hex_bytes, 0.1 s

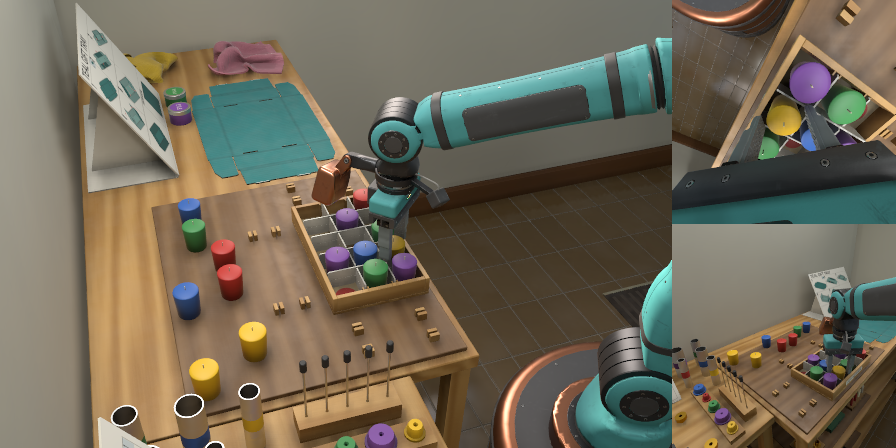R 91 762 959, 0 100 0, -46 0 -89, 54. Camera 827, -1 60 80, 100 1 0

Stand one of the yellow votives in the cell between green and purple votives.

8008008008008008007BB
